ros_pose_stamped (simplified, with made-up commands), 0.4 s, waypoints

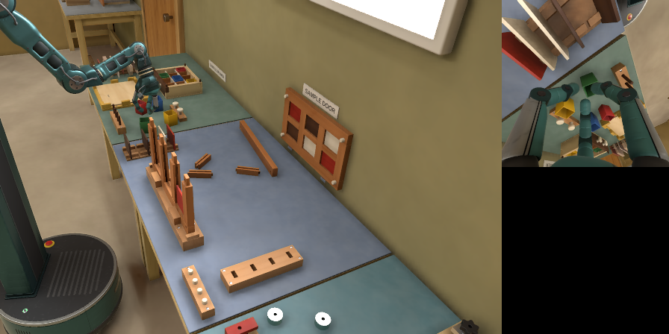R 460 214 146, -15 16 -98, -69 69 22, 23, tips 0 -20 152, 17 10 153, -17 10 152. Base. Camera 646 -1368 939, 14 81 -57, 99 -14 4
pose: {position: {x: 0.4604, y: 0.2142, z: 0.1463}, orientation: {x: 0.379, y: -0.918, z: -0.103, w: 0.041}}
gripper: {position: 0.0232}
thumb: {thumb_x: 0.0000, thumb_y: -0.0202, thumb_z: 0.1524}
index: {index_x: 0.0170, index_y: 0.0098, index_z: 0.1528}
middle: {middle_x: -0.0172, middle_y: 0.0099, middle_z: 0.1524}
base: {forward: 0.0000, left: 0.0000, turn_left: 0.000}

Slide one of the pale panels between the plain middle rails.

pose: {position: {x: 0.4800, y: 0.1862, z: 0.1323}, orientation: {x: 0.212, y: -0.974, z: -0.075, w: 0.018}}
gripper: {position: 0.0233}
thumb: {thumb_x: 0.0000, thumb_y: -0.0194, thumb_z: 0.1517}
index: {index_x: 0.0176, index_y: 0.0100, index_z: 0.1530}
middle: {middle_x: -0.0171, middle_y: 0.0102, middle_z: 0.1519}
base: {forward: 0.0002, left: 0.0000, turn_left: 0.000}
